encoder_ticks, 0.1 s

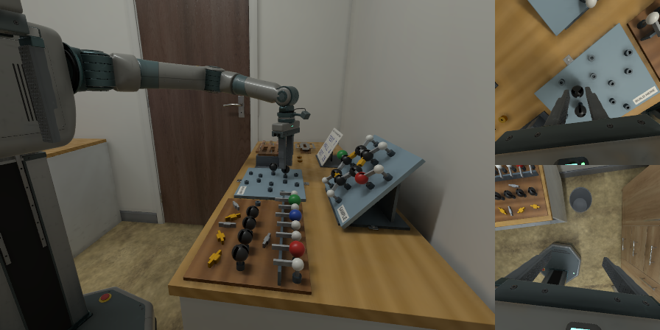R joints 121 41 -104 127 -67 83 -99, 453 -172 288, 0 0 -100, 0 -100 0, 128. L joints 87 69 -99 80 90 -77 -4, 591 600 62, 2 0 -100, -26 -97 -1, 39. Torso joints 661. Base. Camera 834 -285 337, -40 87 -29, 91 42 -2
3426,2520,869,3491,1285,2990,923,128,3036,2832,921,2957,3077,1172,2002,39,661,0,0,2048

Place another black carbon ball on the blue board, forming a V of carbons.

3425,2520,869,3491,1285,2990,923,128,3050,2829,930,2985,3074,1147,2021,39,661,0,0,2048
